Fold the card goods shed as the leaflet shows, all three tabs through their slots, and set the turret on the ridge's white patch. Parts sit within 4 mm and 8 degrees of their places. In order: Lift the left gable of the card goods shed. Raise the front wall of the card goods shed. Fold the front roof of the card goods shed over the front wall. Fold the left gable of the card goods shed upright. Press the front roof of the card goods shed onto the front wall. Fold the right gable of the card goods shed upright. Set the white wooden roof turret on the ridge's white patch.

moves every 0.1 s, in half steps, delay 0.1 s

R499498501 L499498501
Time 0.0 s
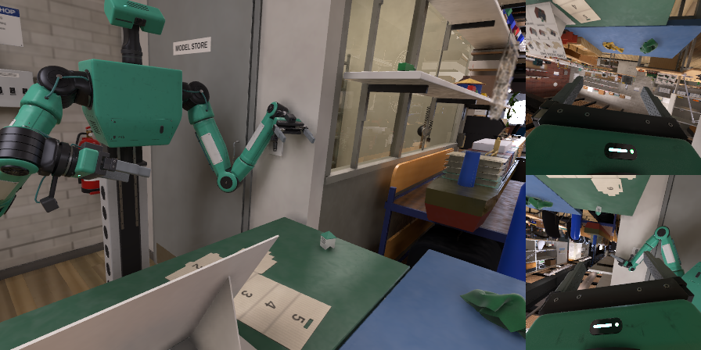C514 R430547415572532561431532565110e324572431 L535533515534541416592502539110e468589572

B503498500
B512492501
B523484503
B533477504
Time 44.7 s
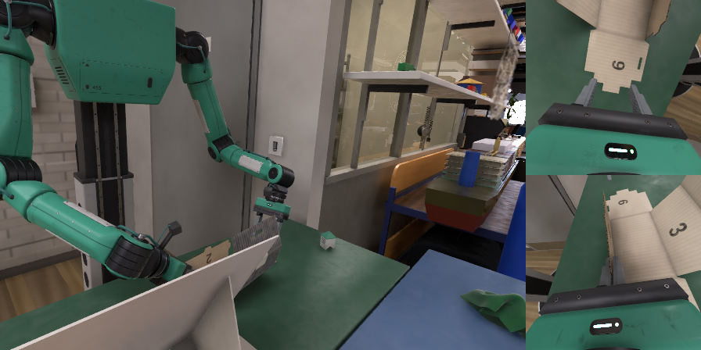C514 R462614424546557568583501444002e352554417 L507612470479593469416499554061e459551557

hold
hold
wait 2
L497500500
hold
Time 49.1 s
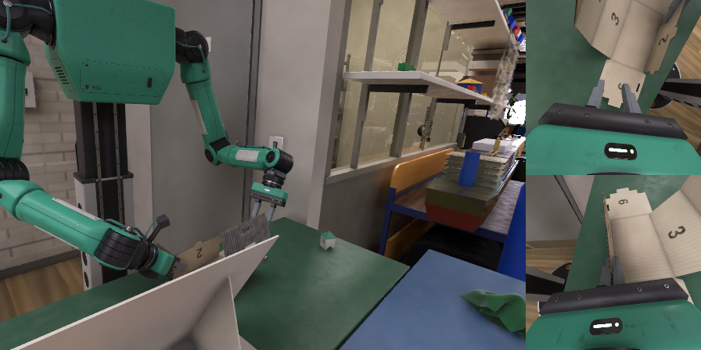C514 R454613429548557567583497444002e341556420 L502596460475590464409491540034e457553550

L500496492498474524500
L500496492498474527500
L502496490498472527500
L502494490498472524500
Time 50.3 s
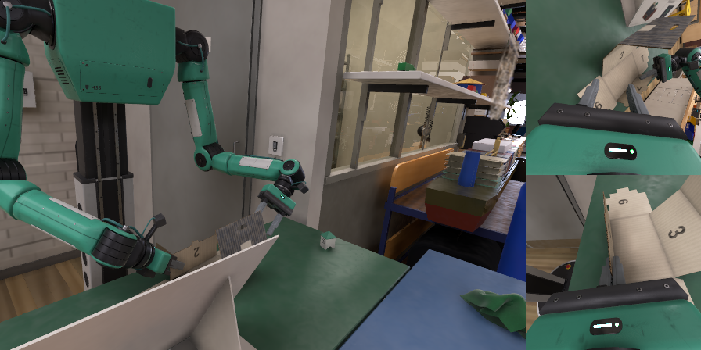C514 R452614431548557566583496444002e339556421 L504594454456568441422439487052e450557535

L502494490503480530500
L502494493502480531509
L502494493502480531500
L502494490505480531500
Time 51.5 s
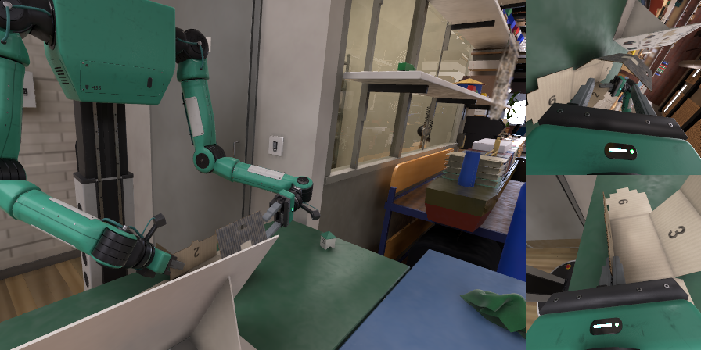C514 R452614431548557566583496444002e339556421 L507591447443535426497409459069e453556523

L502494493504490534500
L500494492507492534500e519494496
L502494493509494536500e524492505
L503494494507494537500
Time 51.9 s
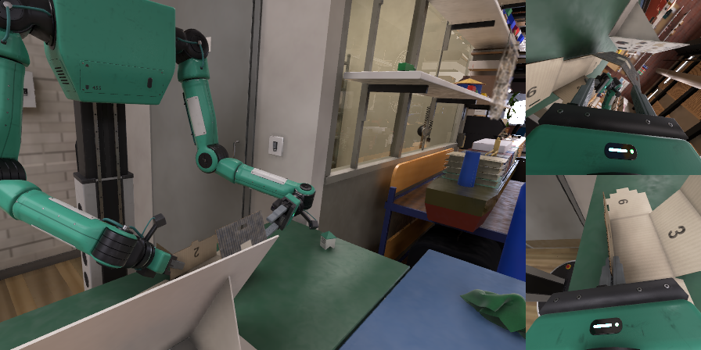C514 R451614431548557566583496444002e339556421 L507591446441523422524414456069e456555521

R499498501 L503494494506496536500
L502492493506496536500
L502492493507496534500e523494501
L502492493507496534500e524494502
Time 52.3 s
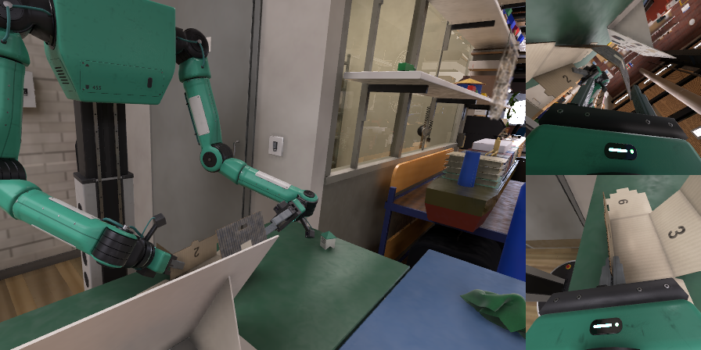C514 R452614431548557566583496444002e339556421 L508590444439510421549426453069e460554519

L504494496509498536500e520492492
L503494494507498537500
L502494493507500534500
L502494493506502533500
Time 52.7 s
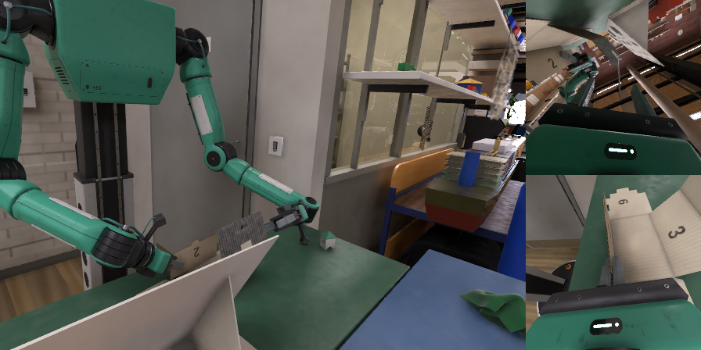C514 R452614431548557566583496444002e339556421 L510589443440498420567445450069e463552518

L503494494506502530500
L502494496506502527500
L500494497505502520500
L499496499501500513500
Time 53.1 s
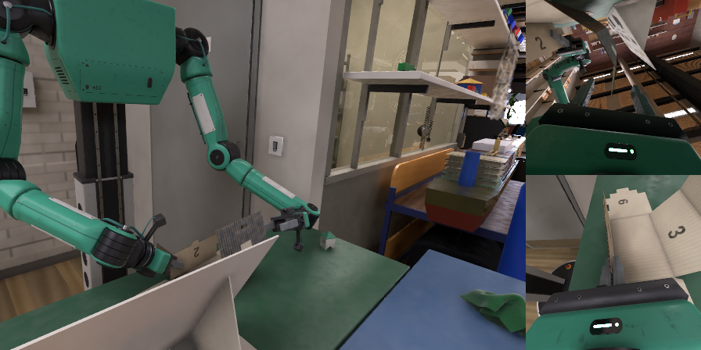C514 R452614431548557566583496444002e339556421 L511588441440488421577465447069e467551515

hold
L499498501500500500500
hold
hold
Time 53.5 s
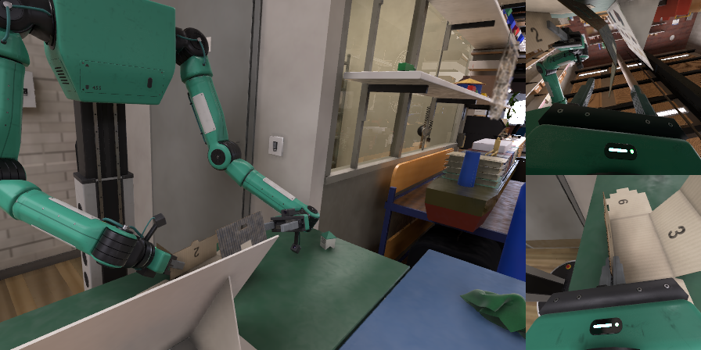C514 R452614431548557566583496444002e339556421 L511588441441485421579470447069e467550514

hold
L490496493500500500494
L485494484500500500480
L478490474
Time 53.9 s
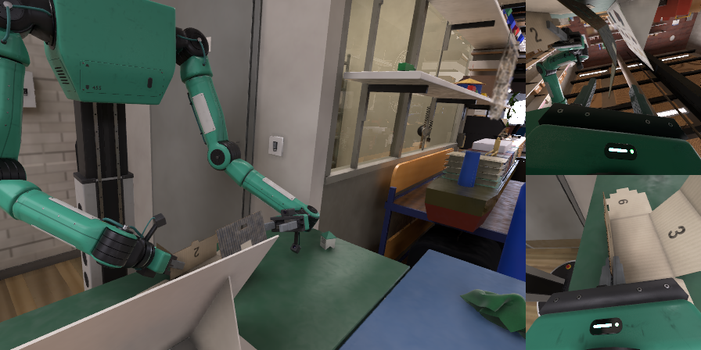C514 R452614431548557566583496444002e339556421 L510587440441485421579470447053e467550514

L476490468499500499486
L473490465
L473492468500500500495
L478492477
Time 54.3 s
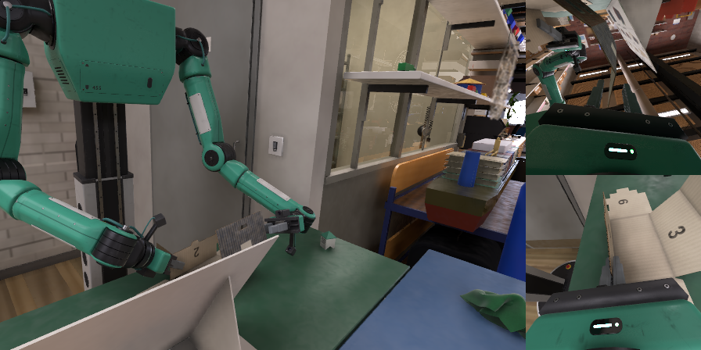C514 R451614431548557566583496444002e339556421 L505586433441485421579469447030e463552511

L486494485
L492496494
L497498500
hold
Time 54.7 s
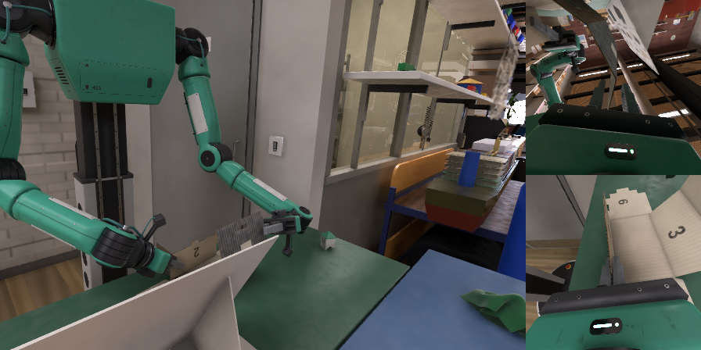C514 R451614431548557566583496444002e339556421 L502585430441485421579469447030e460552509

L499498501500500500470
hold
hold
hold
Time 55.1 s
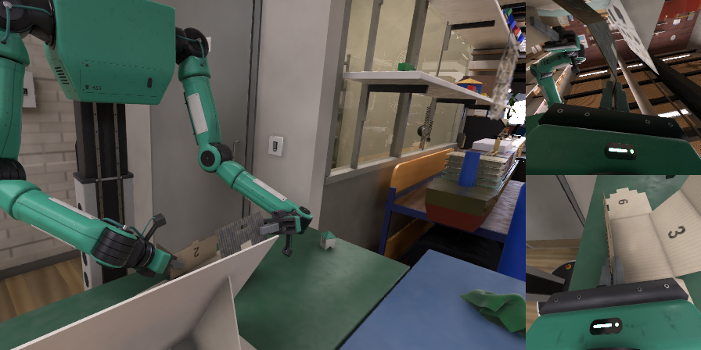C514 R451614431548557566583496444002e339556421 L503585430441485421579469447002e460552509

hold
R504500496 L499496501496500496500
R512500492 L500492500493500490500
R523500484 L500490500488500484500
R532500478 L499488501482500475500
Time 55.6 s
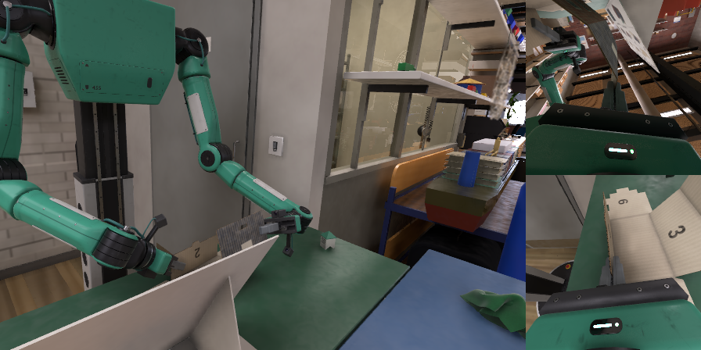C514 R453614430548557566583496444002e340556421 L503585430440485421578465448001e460552509

R533500477 L493488507481500471500
R529500481 L485490511480500470500
R520500487 L477494516478502471500
R512500492 L470498520478502471500e489508532
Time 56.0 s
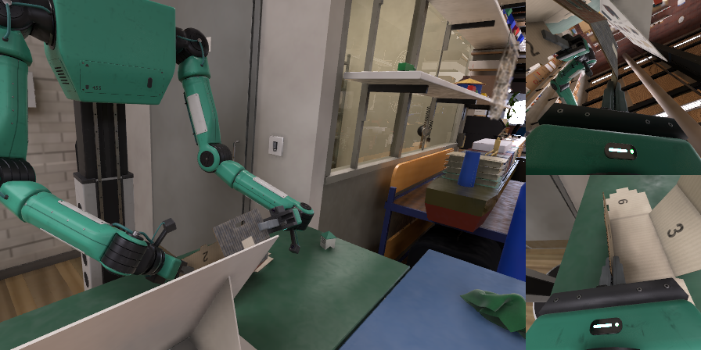C514 R460614426548557567583496444002e348555418 L502583431438487422569443454001e458553510

R506502495 L461502526480502470500e483512540
L459504530480502470500e480512543
R499502499500500503500 L457508530477502469500e481510545
R499502499 L458512528478502471500
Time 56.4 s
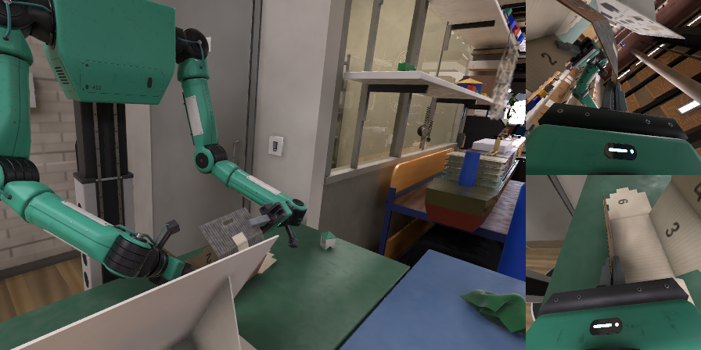C514 R462614424548557567583496444002e351555417 L494583436435491424553423464001e453555519

L462514527478502471500
R499502499499502501500 L465516524478502471500
L470518520480502470500
L477518516480502470500
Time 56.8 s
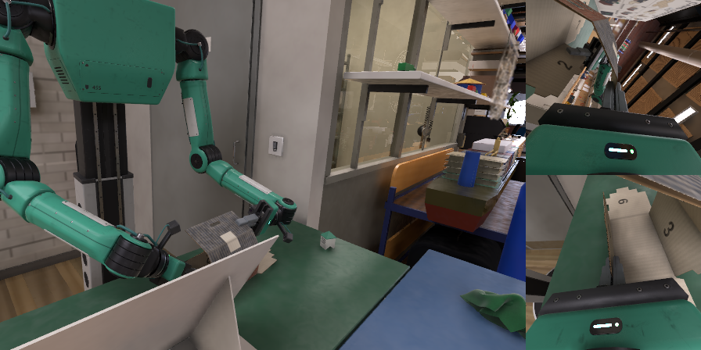C514 R462614424547557567583497444002e351554417 L486586441434494426533408478001e447557526

R499502499499500501500 L485516511478502471500
L493512507480502470500
L496510504480502470500
L497510503480502470500
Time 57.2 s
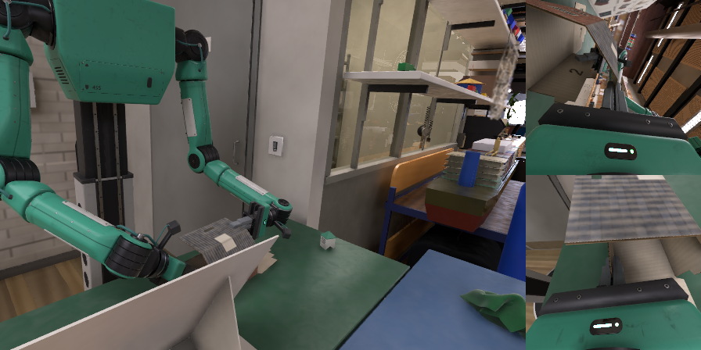C514 R462614424547557567583497444002e351554416 L483590444432498426511401493001e445558528

L499510501480502470500
L499510501480502470500
L501508501480502470500
L501508501483500473500
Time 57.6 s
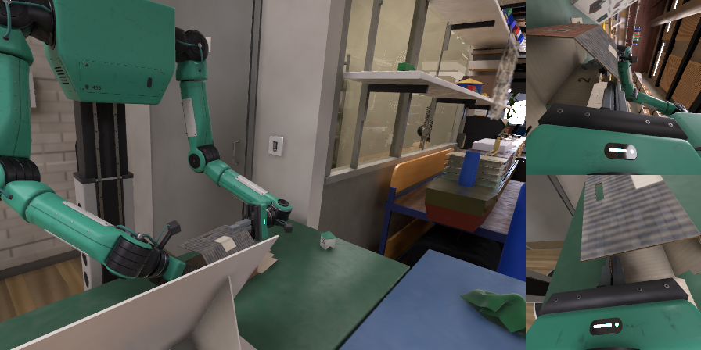C514 R462614424547557567583497444002e351554416 L483593444432502426488401508001e446558529

L501506501487500480500
R497502500 L499502501491500487500
L499500501
hold
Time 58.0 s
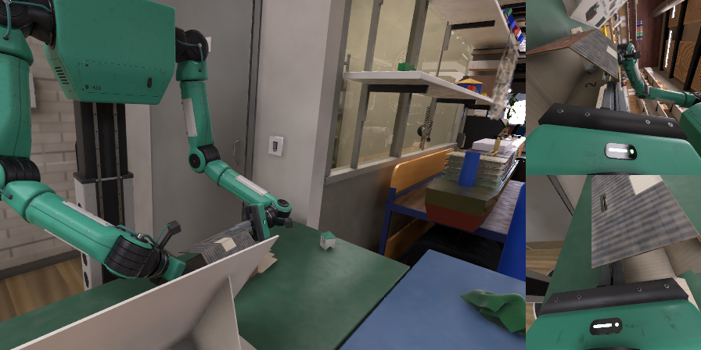C514 R462614424547557567583497444002e351554416 L483594443433505426473406519001e446558529

hold
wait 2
R497502500500500503500 L499500501497500494500
L499504501495500491500
R499502501501500504500 L497508503493500490500
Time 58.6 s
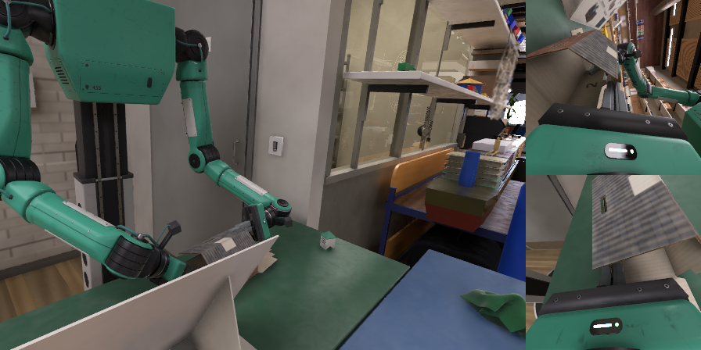C514 R462614424547557568583498444002e352554416 L483595444433506426470407520001e446558529

L497508503492500488500
R499502501501500504500 L497508503493500490500
L497506503492500491500
L497504503493500493500
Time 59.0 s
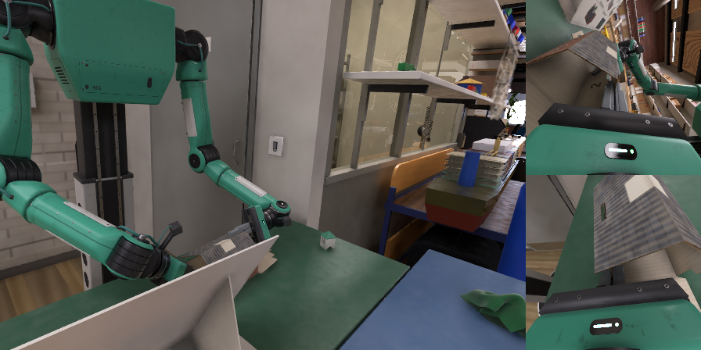C514 R462614424546557568583500444002e353554416 L482596444434506426464410524001e446558529

L499502501496500493500
L499502501497500494500
L497502503496500496500
L497502503495500494500
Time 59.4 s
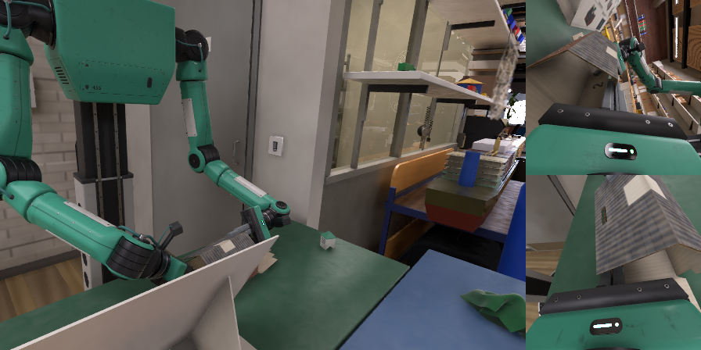C514 R462614424546557568583501444002e353554416 L482598444434507425459413527001e446558530

L499502501495500494500
L499502501496500496500
L499502501496500496500
L499500501496500496500
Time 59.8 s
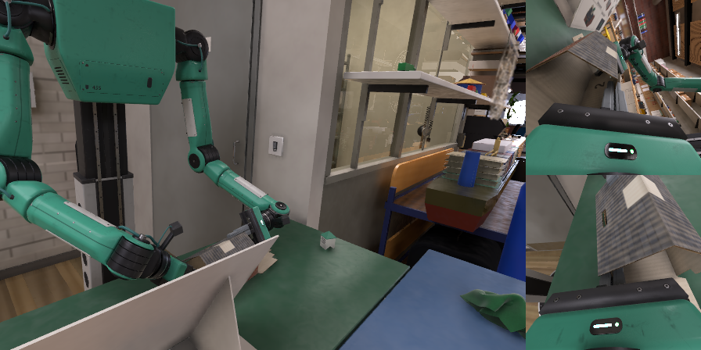C514 R462614424546557568583501444002e353554416 L482599444434508425456415530001e446558530

L499500501496500496500
L500500500496500496500
L500502500
L500504500497500497500
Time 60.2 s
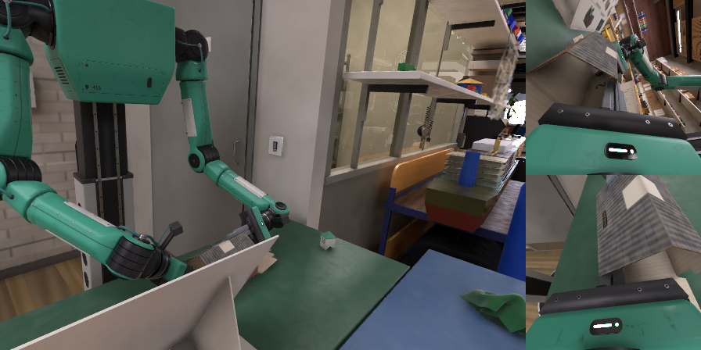C514 R462614424546557568583501444002e353554416 L482599444434508425454417532001e445558530

L500504500496500496500
hold
hold
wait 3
L499500501500500500500
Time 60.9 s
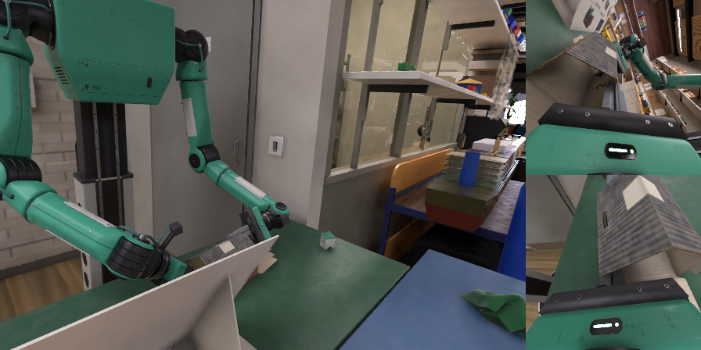C514 R462614424546557568583501444002e353554416 L482599444434508425453418532001e446558530

L499500501501500501500
L499498501501500501500
L499496501503500503500
hold
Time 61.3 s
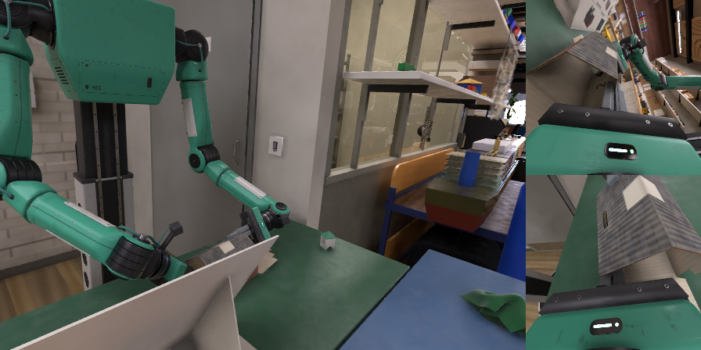C514 R462614424545557569583501444002e353554416 L482599444434508425455416531001e446558530

hold
hold
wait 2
L499500501497500497500
L499502501496500496500
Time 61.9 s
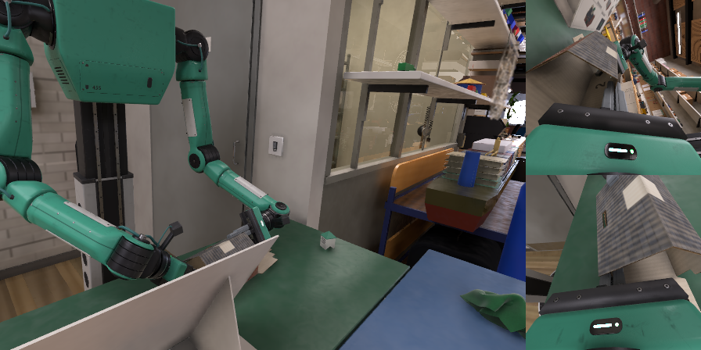C514 R462614424546557568583501444002e353554416 L482599444434508425455416530001e446558530

L500502500495500494500
L500504500
hold
L500502500497500497515
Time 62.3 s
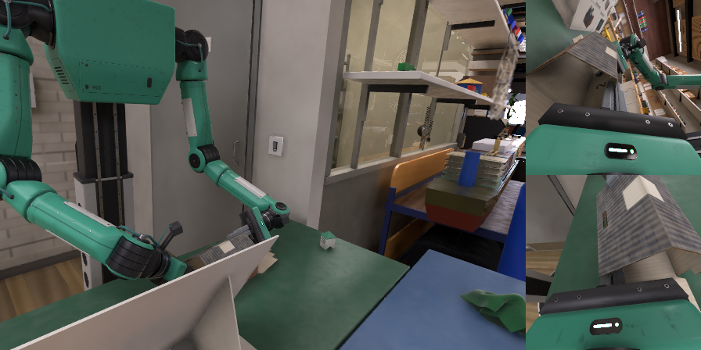C514 R462614424546557568583501444002e353554416 L482599444434508425454417532001e446558530

hold
hold
hold
hold
hold
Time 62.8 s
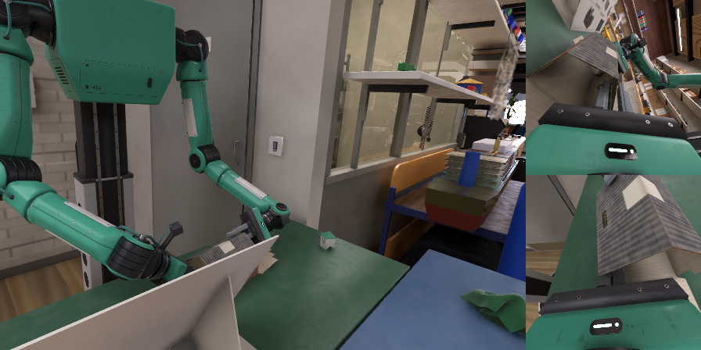C514 R462614424546557569583501444002e353554416 L482599444434508425453418533016e446558530

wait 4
L499500501500500500512
hold
hold
hold
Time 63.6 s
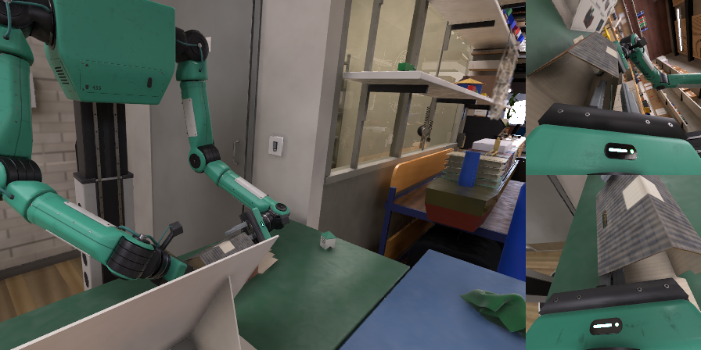C514 R462614424546557569583501444002e353554416 L482600444434508425453418533028e446558530

L500498503502498496500
L505496509502496490500
L511496517502496482503
L519494523504494472500
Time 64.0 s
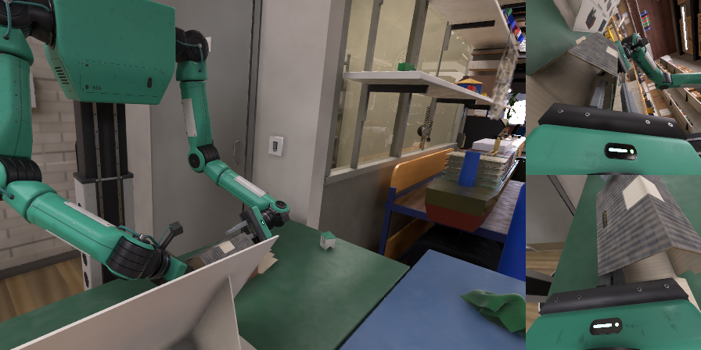C514 R462614424546557569583501444002e353554416 L483599445436512424448420531030e445558531

L522494526507494466503
L520494525507494463500
L519494523507496463505
L518494522508500465500
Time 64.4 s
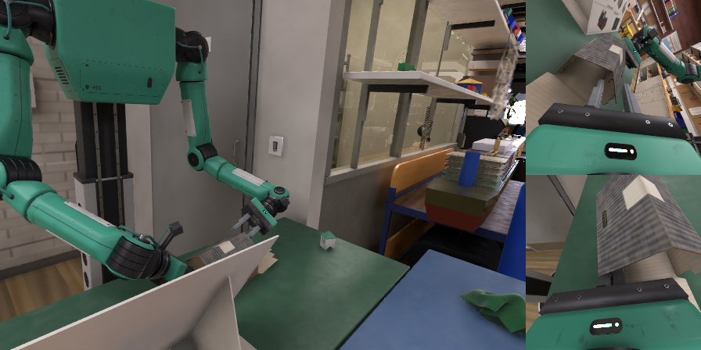C514 R462614424546557569583501444002e353554416 L488598450445531423428435525040e442558539

L519496520508504465506
L519498520510506466500
L520498522511508465506
L520498522511508465500
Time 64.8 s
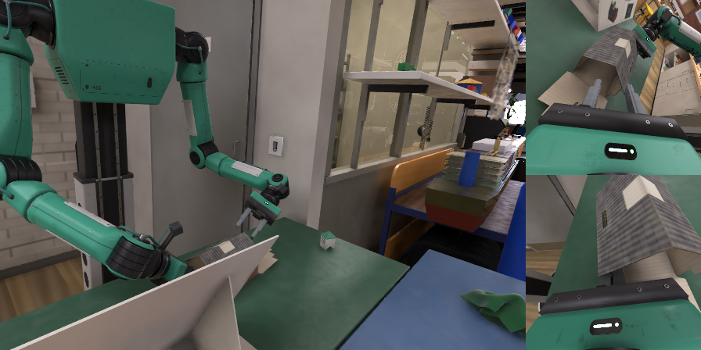C514 R462614424546557569583501444002e353554416 L492598454452548427416452524045e443557546

L522500521511508465506e509494519
L521500519510510466500e508496517
L522502521511512468503
L523508522514514468500
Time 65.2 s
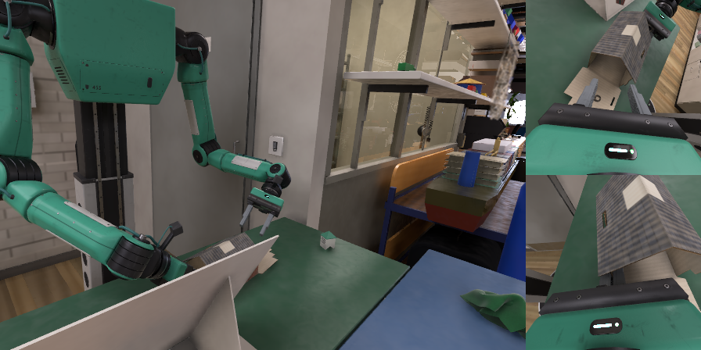C514 R462614424546557569583501444002e353554416 L497598459463567435407475528060e445556551

L522516521515516472500
L522526521518518475500
L522530521521520478500
L520532522521522478500
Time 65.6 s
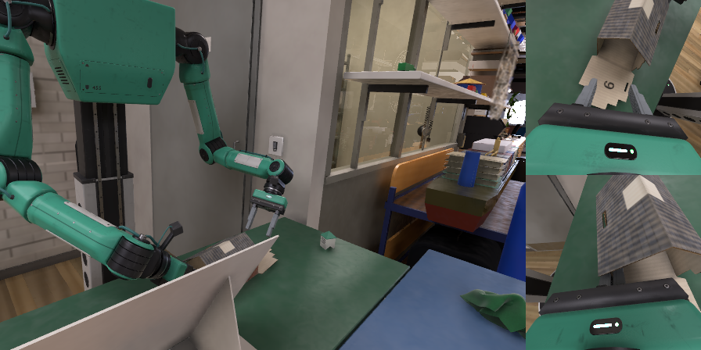C514 R462614424546557569583501444002e353554416 L503603464471581449408490538060e451554555

L520532522519522477500
L522530521519522477500
L519524518518520481500
L514516512513514485500
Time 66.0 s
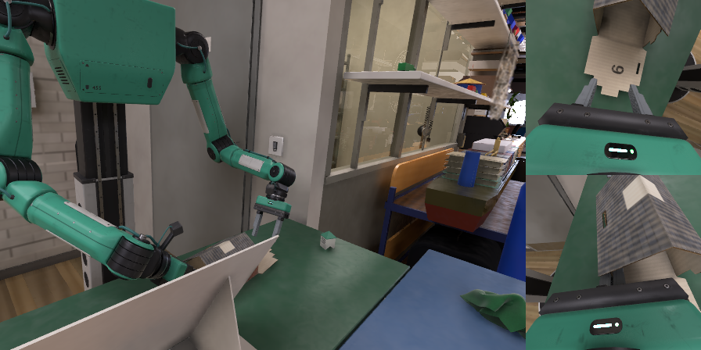C514 R462614424546557569583501444002e353554416 L508610468478591466415498552060e458551556

L508508509507508490500
hold
L499500501
hold
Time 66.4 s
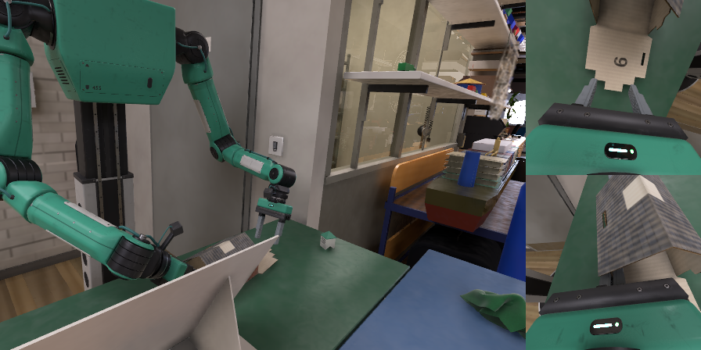C514 R462614424546557569583501444002e353554416 L509612470481594471417500556060e461550557

hold
hold
L497508503
L498520504
L498528504e493504487
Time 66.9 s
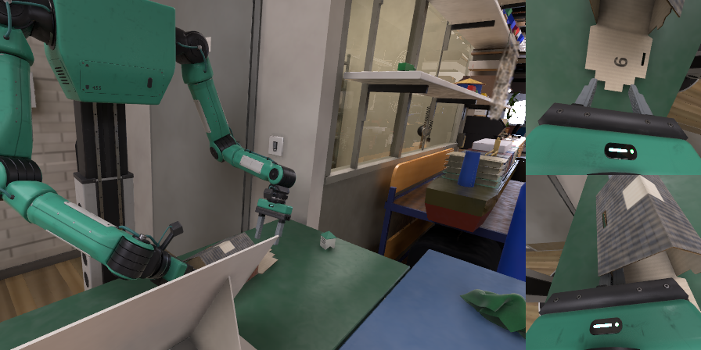C514 R462614424546557569583501444002e353554416 L509612470481594471417500556060e461551557

L499528501
L497522500
L499514501
hold
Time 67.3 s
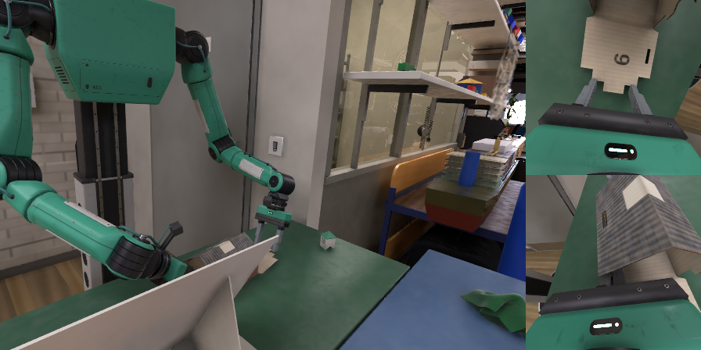C514 R462614424546557569583501444002e353554416 L509619470481594471417500556060e460551555

hold
L497498500500500500474
hold
hold
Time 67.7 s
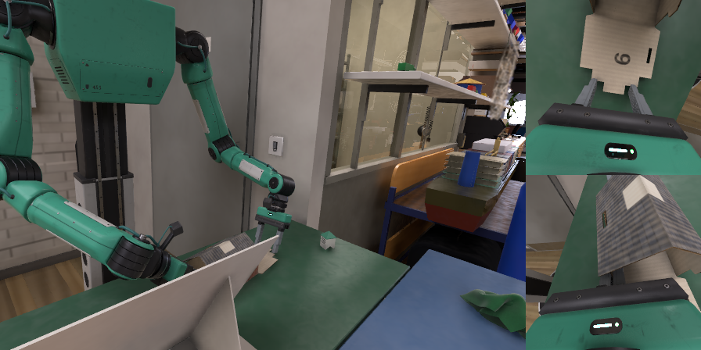C514 R462614424546557569583501444002e353554416 L509620470481594471417500556060e460551555

R496502501499500501500 L500498500
hold
L500490500500500500495
L497476497
L492452491
